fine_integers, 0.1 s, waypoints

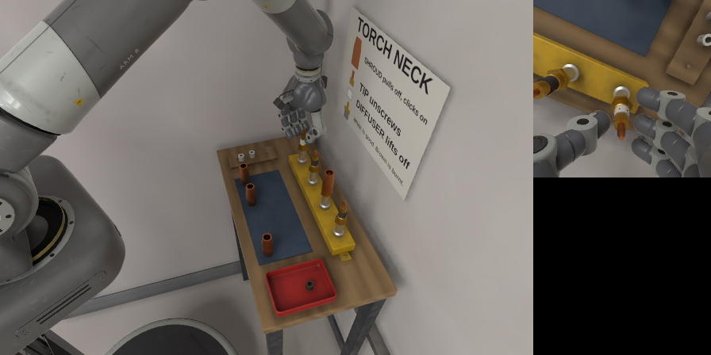R 709 25 1003, 0 0 -100, 15 99 0, 24, tips 0 -25 176, 30 22 178, 0 22 178, -30 22 178. Base. Camera 126 -442 1611, 47 50 -73, 71 -71 -3
70949,2524,100266,-2339,-31295,-8,2362,0,-2463,17587,3034,2248,17785,0,2229,17785,-3034,2207,17806,0,0,0

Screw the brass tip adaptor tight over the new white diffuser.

70931,2424,100305,4760,-31017,5,1487,0,-1963,17587,3034,1848,17785,0,1829,17785,-3034,1707,17806,54,-1,-2
